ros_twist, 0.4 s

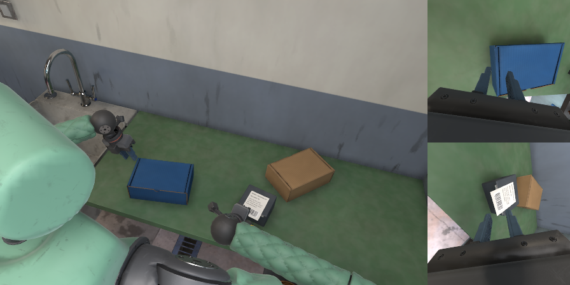R 538 -291 139, 72 -19 -67, 65 -16 75, 30. L 674 206 144, 18 -26 -95, -12 -96 24, 32. Base. Camera -113 -320 1111, 70 16 -70, 27 -96 4

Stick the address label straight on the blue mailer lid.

right_twist: {linear: {x: 0.000, y: 0.000, z: 0.000}, angular: {x: 0.00, y: 0.00, z: 0.00}}
right_gripper: {position: 0.030}
left_twist: {linear: {x: 0.008, y: -0.003, z: 0.004}, angular: {x: -0.23, y: 0.41, z: 0.45}}
left_gripper: {position: 0.032}
cmd_vel: {linear: {x: 0.000, y: 0.000}, angular: {z: 0.000}}
